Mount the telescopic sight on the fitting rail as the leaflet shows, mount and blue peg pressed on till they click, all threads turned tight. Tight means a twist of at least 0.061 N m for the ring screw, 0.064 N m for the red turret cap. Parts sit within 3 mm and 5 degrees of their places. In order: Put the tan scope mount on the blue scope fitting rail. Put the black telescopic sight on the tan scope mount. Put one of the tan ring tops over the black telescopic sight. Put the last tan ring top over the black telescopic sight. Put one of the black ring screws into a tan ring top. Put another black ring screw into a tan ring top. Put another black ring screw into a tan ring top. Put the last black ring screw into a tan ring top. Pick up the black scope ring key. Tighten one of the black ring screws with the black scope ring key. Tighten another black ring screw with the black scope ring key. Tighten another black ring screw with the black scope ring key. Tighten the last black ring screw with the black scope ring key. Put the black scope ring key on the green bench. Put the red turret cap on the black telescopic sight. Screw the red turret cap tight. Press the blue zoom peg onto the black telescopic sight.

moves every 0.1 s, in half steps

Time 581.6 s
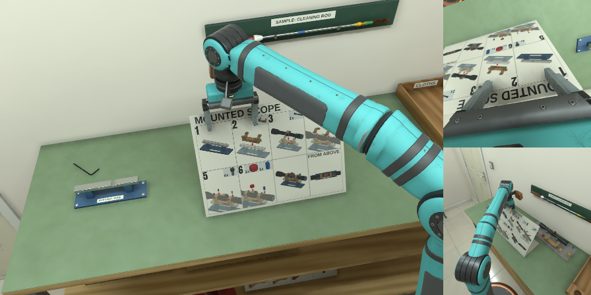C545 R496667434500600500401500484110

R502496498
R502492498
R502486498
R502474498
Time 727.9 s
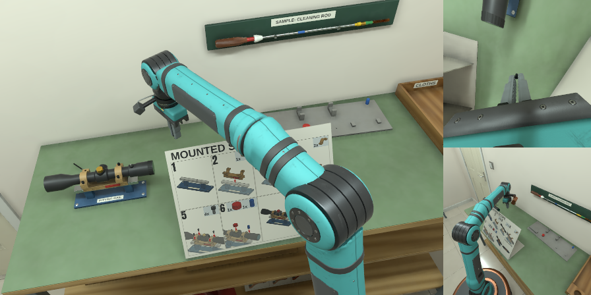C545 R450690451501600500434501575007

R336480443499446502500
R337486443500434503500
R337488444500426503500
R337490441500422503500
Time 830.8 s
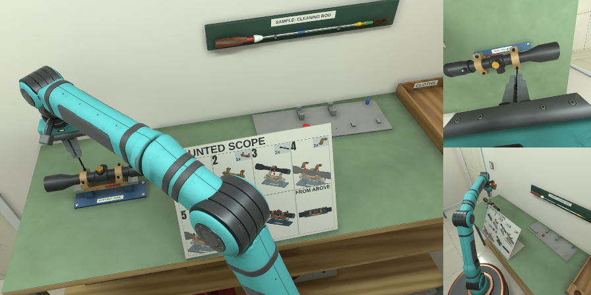C545 R386683428500600499401500489003

R502498498500648498500
R502498498500648500500
R502498498500648500500
R504498498500648500500
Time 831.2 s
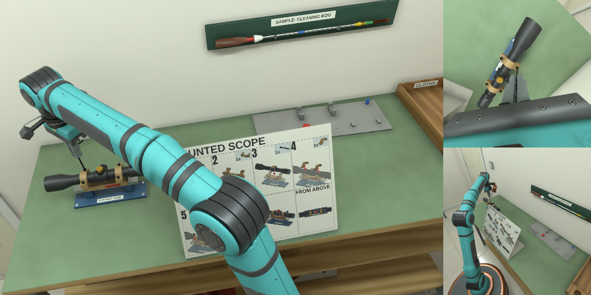C545 R386683428500600500423500564003

R502498499500648500500
R503498500500638500500
R503496499498620499500
R503488499498582499500
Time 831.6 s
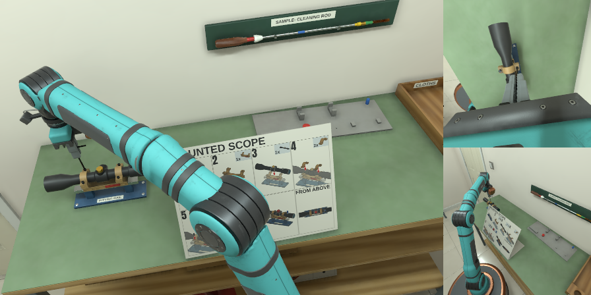C545 R386683428500600500485500599003

R502482498500540500500
R502480498500486500500
R504486496500438500500
R502494498500398500500
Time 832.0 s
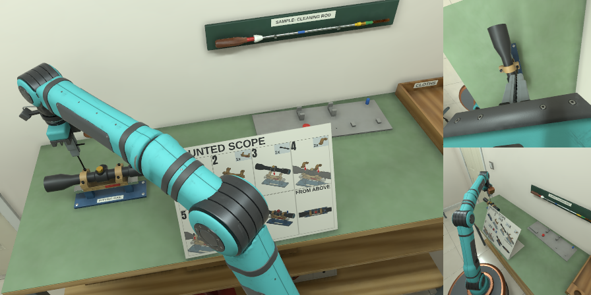C545 R386681428500600500485500599003

R502496498500372500500
R503496499502360501500
R504496497502354501500
R503496497502352501500
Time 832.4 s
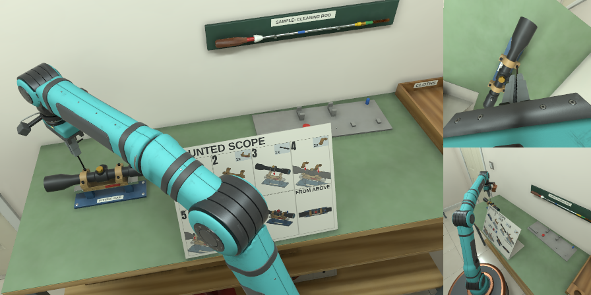C545 R386681428500600500417500556003

R503496497500352500500
R504496498500352500500
R503498497500350500500
R502496498500350502500
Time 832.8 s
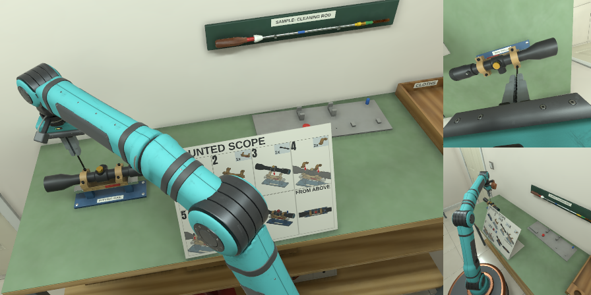C545 R386681428501600500401501488003

R502496498500350502500
R503496499500350500500
R503496499500350500500
R504498498500350500500
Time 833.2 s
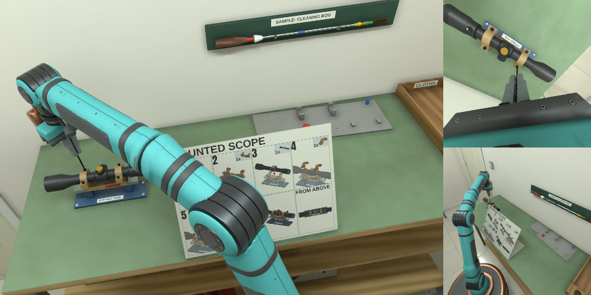C545 R386681428500600500450500414003

R503498498500352500500
R504496498500352500500
R502496498500350500500
R502496498500350500500
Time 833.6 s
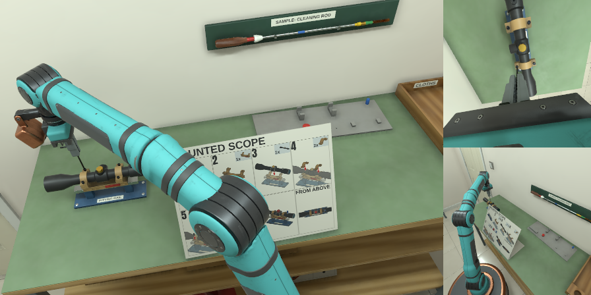C545 R386681428500600500518500402003

R502498498498350500500
R503496499498350499500
R503496499500350500500
R503496500500350500500
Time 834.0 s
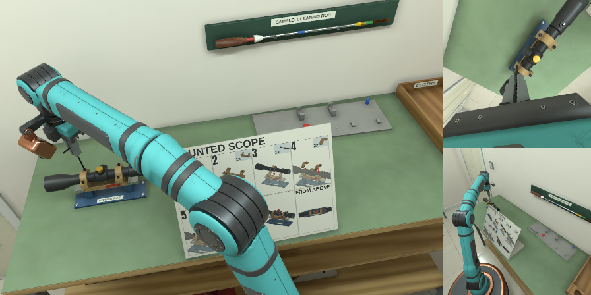C545 R386681428500600500589500455003

R502496499500350500500
R502498499500352500500
R502498498500362500500
R502498498500376500500
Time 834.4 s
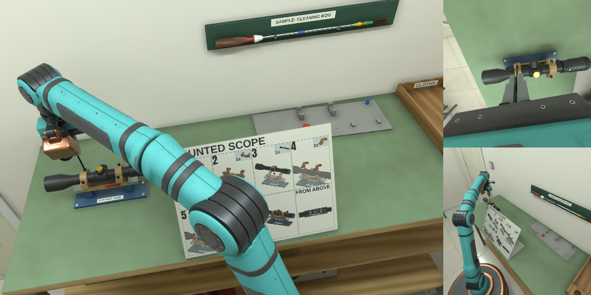C545 R386681428500600500597500524003

R502500499500412500500
R503504499
R503508499
R502508497
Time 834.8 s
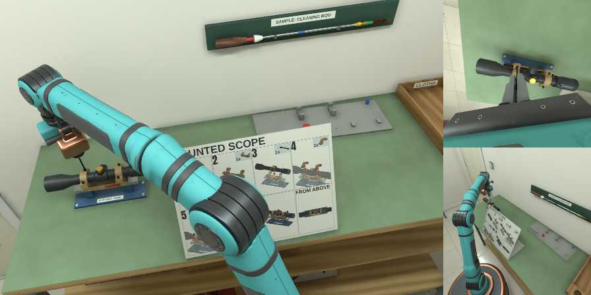C545 R386682428500600500581500558003

R502506497
hold
R501504498500500500500
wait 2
R501498498500500500500
R501494498
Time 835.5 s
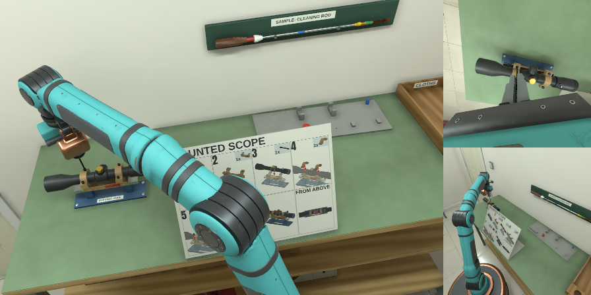C545 R386682428500600500581500559003

hold
R501496498
R502498497
R502504497
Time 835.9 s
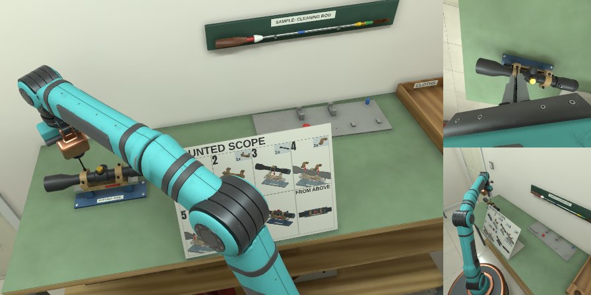C545 R386683428500600500581500559003

hold
hold
hold
hold
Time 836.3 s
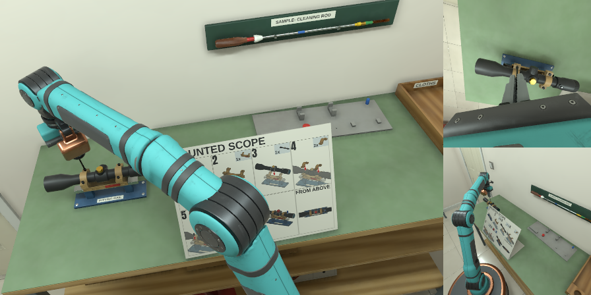C545 R386683428500600500581500559003

R503498500500532500500
R503498500500568500500
R503498499500606500500
R503498499500628500500
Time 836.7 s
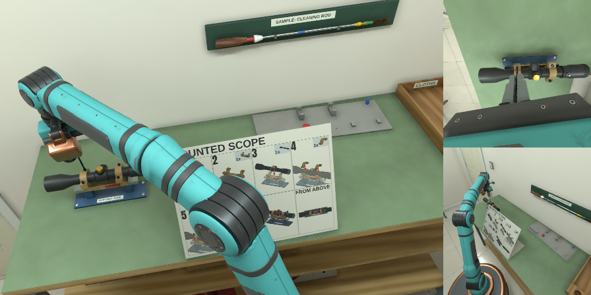C545 R386683428500600500597500525003

R503498499500642500500
R502498498500646500500
R504498498500648502500
R503498497502650501500
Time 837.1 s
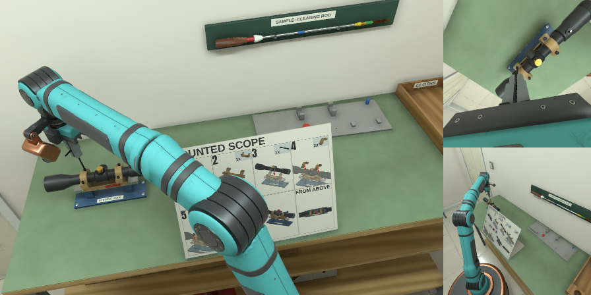C545 R386683428500600500586500449003

R504498498503650501500
R503498498500650500500
R503498497500650500500
R504498498500650500500
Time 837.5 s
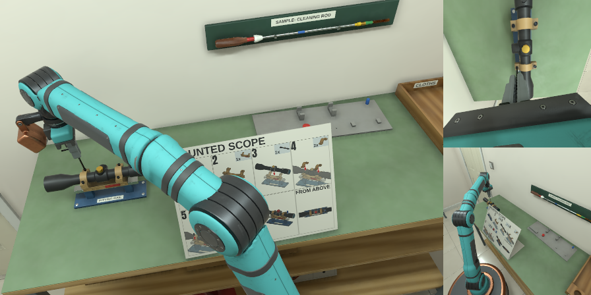C545 R386683428500600500521500402003

R503498497500650500500
R502498498500650500500
R502498498500650500500
R501498497499650498500
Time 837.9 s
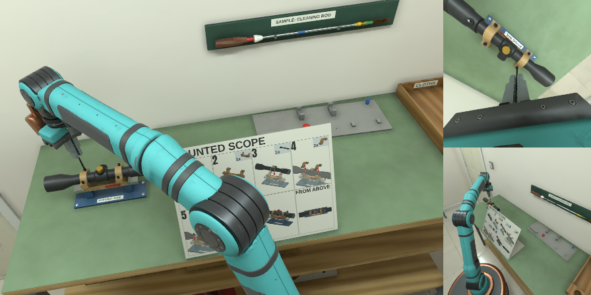C545 R386683428500600500452500413003

R503498496500650500500
R503498497500650500500
R502498497500650500500
R503498499500650500500
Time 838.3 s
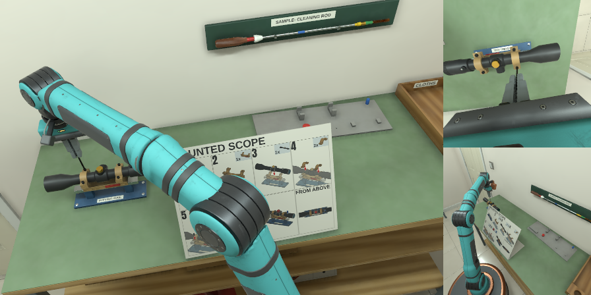C545 R386683428500600500401500486003

R502498499498650500500
R502498498500648500500
R502498498500648500500
R501498497500650500500
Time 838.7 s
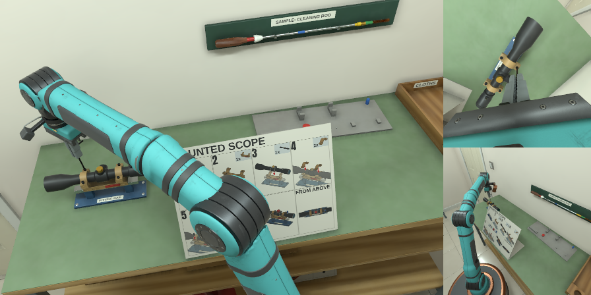C545 R386683428500600500422500562003

R502498499500648500500
R501498499499640501500
R501496498498624499500
R503490499498588499500
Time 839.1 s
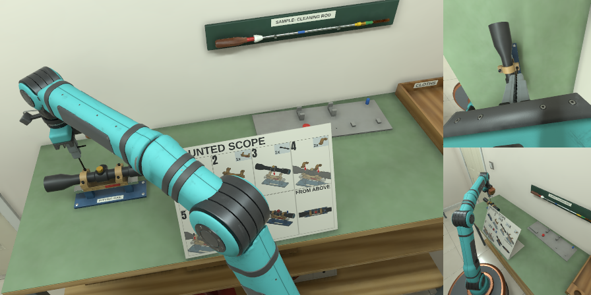C545 R386683428500600500485500599003

R502482499500546500500
R502480498500490502500
R504484498500442502500
R502492498500400500500
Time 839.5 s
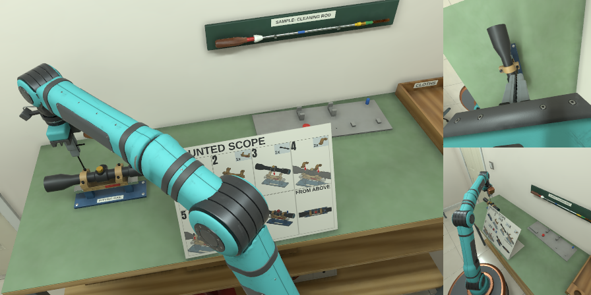C545 R386681428500600500479500598003

R502496498500374500500
R503496497500360500500
R504496497500356500500
R502496497502352501500
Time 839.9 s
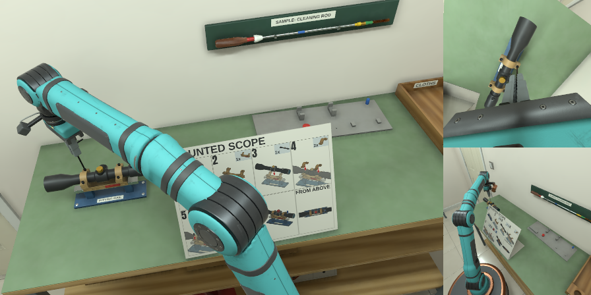C545 R386681428500600499418501558003

R503498497501352502500
R503498498501350502500
R504496499500350500500
R502496498500350500500
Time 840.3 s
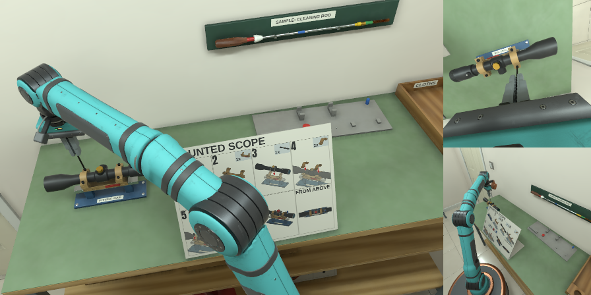C545 R386681428500600500402500480003

R502496498500350500500
R503496499500352500500
R503496499499352502500
R504496498499350502500
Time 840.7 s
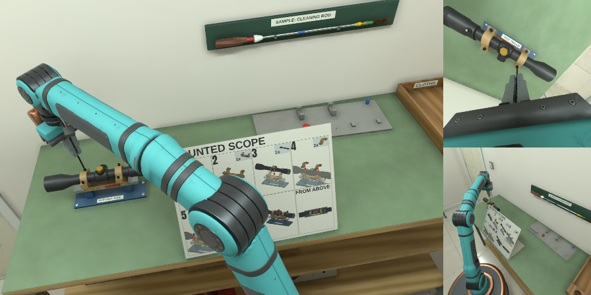C545 R386681428500600500447500415003

R503498498500350500500
R504498498500350500500
R501498498500350500500
R502496498500350500500
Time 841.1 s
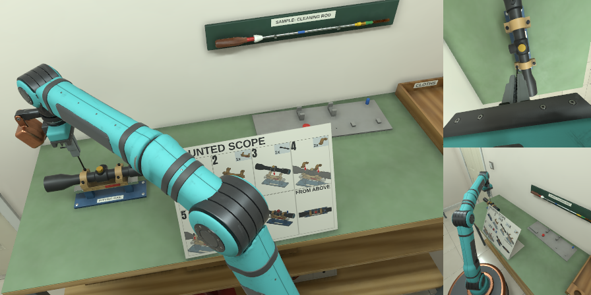C545 R386681428500600500516500401003

R502496498500350500500
R503496499500350500500
R503496499500350500500
R501498499500350500500
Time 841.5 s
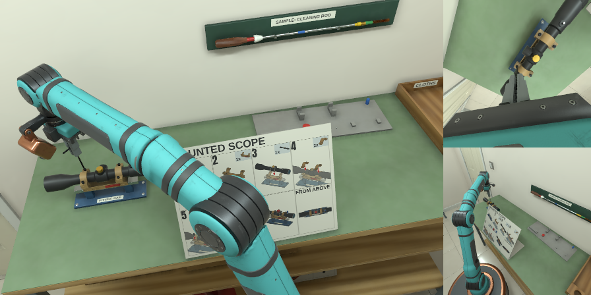C545 R386681428500600500589500454003

R502498499500350500500
R502496499500352500500
R502496500500360498500
R502496498500374498500
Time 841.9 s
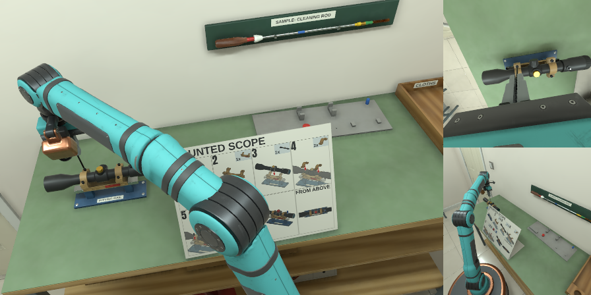C545 R386681428500600500595500531003

R502500498500410500500
R503504497500448500500
R504508498
R501510498
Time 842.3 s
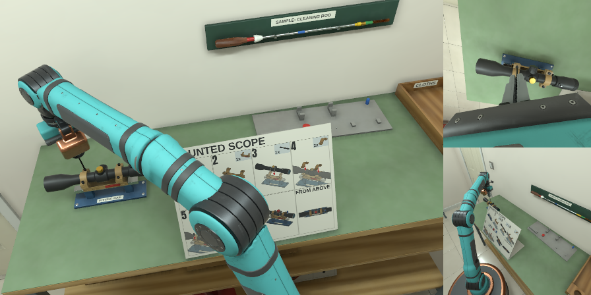C545 R386682428500600500581500558003

R501506498
R501504498500498500500
hold
hold
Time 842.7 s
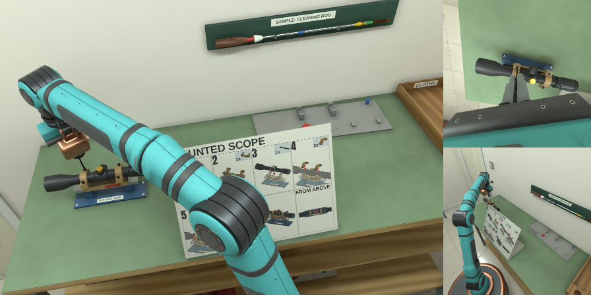C545 R386683428500600500581500559003

hold
R501498498
R501494498
hold
R501496498
R503498500
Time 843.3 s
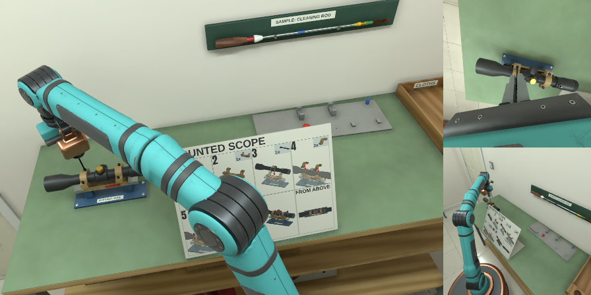C545 R386683428500600500581500559003

R503504500
hold
hold
hold
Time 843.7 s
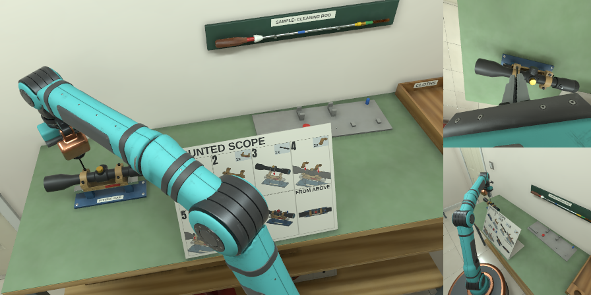C545 R386683428500600500581500559003

R502498497502534501500
R504498498502568501500
R504498498500606500500
R503498499500628500500
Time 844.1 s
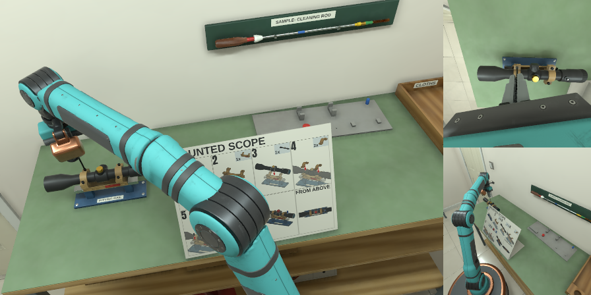C545 R386683428500600501594500534003

R503498499500640500500
R502498498500646500500
R502498498500648500500
R503498497500650502500
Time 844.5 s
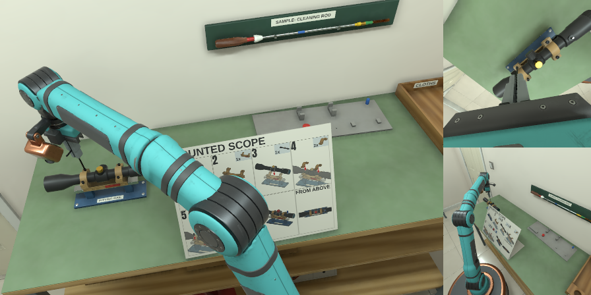C545 R386683428501600500591499458003

R504498498501650502500
R503498498501650502500
R503498497500650500500
R502498497500650500500
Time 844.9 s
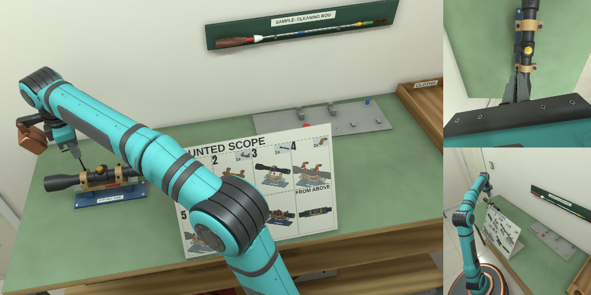C545 R386683428500600500531500405003

R503498497500650500500
R502498498500650500500
R502498498500650500500
R501498498500650500500
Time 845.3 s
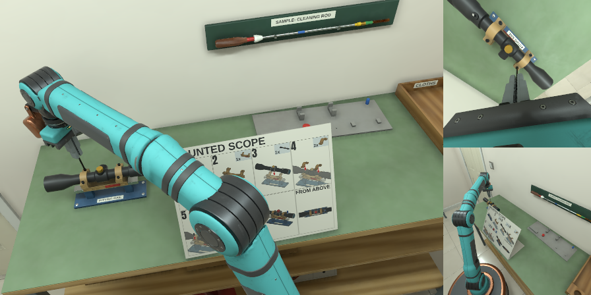C545 R386683428500600500461500408003

R501498497500650500500
R502498499500650500500
R501498498500650500500
R501498498500650500500
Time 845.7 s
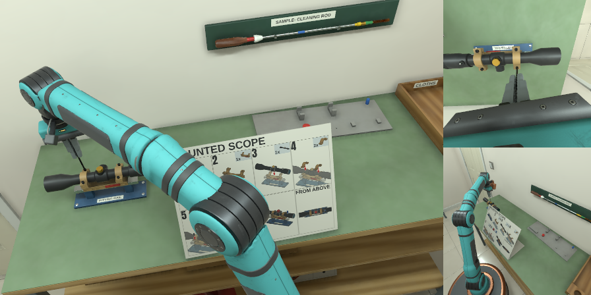C545 R386684428500600499403500476003

R502498499500650500500
R502498498500650500500
R502498498500650500500
R501498497500650500500
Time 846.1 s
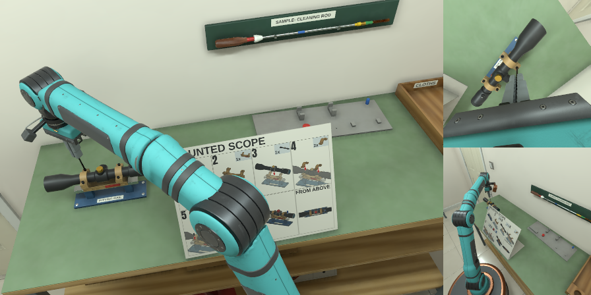C545 R386684428500600500416500554003

R502498499500648500500
R501498499500638500500
R503496499500622500500
R503490499500586500500
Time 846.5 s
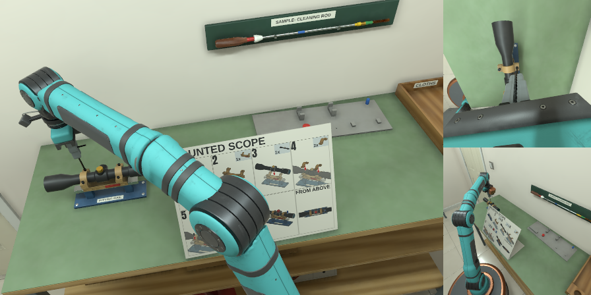C545 R386684428500600500469500595003

R502482499500546500500
R502480498500492500500
R502484498500444502500
R502492498500402500500
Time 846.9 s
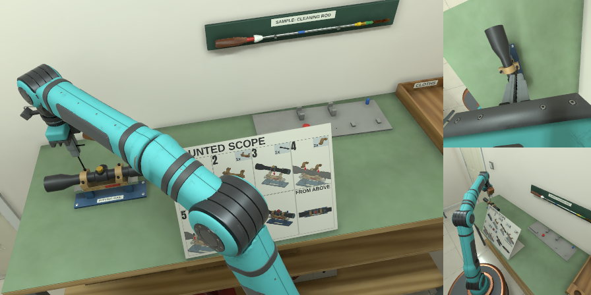C545 R386682428500600500486500599003

R502496498500374500500
R503496497500360500500
R504498497500354500500
R502496497500352500500
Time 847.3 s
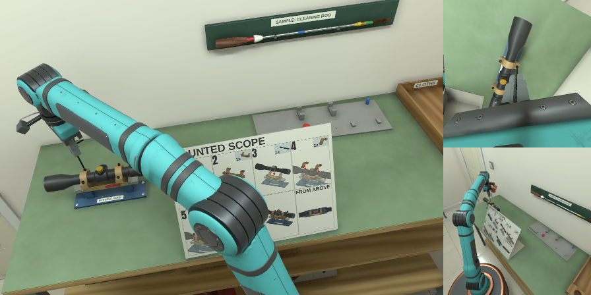C545 R386681428500600500425500566003

R503496497500352500500
R503496498500350500500
R504498499501350502500
R504498498500350502500
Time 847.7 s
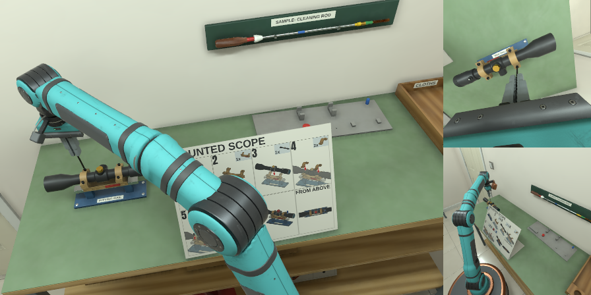C545 R386682428501600500401501490003

R502496498500350502500
R503496499500350500500
R503496499500350500500
R504498498500352500500
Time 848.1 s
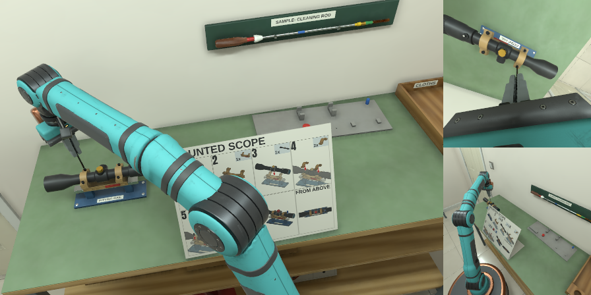C545 R386682428500600500439500420003

R503496498500352500500
R504496498500350500500
R502496500500350500500
R502496500500350500500
